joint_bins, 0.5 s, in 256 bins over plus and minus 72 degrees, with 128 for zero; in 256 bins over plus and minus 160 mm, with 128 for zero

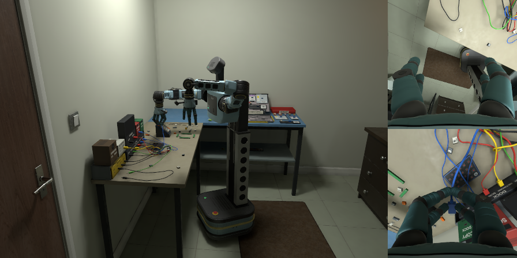R joints 89 27 -80 89 85 -101 36, 512 -105 984, 2 -5 -100, 91 42 0, 0, tips 19 -7 128, 19 3 127, -19 12 130, -19 -14 131. L joints -6 121 22 103 124 -95 112, 412 361 1131, 0 0 -100, -1 -100 0, 112, tips 19 66 131, 19 -66 131, -19 -66 131, -19 66 131. Torso joints 671. Base. Camera 866 1882 1600, -29 -91 -31, -95 30 -1

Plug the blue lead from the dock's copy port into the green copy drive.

121 141 125 116 119 143 51 0 128 128 128 128 128 128 128 128 128 128 128 128 128 128 128 128 128 128 128 255 128 128 128 128 128 128 128 128 128 128 128 128 128 128 128 128
